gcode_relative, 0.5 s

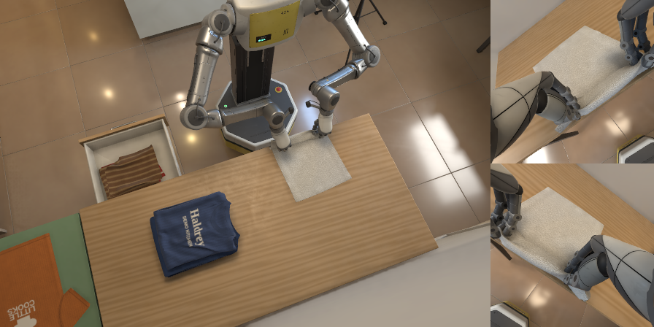R 511 -70 851, -25 9 -96, 97 9 -24, 4, tips 16 37 135, 24 56 135, 7 58 135, -12 52 132. L 504 104 844, -25 -9 -96, -97 9 25, 0, tips 17 -40 136, 25 -56 135, 7 -56 136, -11 -52 131. Base. Camera 1081 -469 2459, -31 11 -94, 33 94 0

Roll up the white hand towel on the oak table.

T1 G91 G1 X7.0 Y0.1 Z1.2 A0.1 B9.8 C-0.3 S0.0
T2 G91 G1 X6.0 Y0.3 Z0.6 A0.1 B9.8 C0.0 S0.0
T2 M100 (thumb) 0.9 0.4 0.1
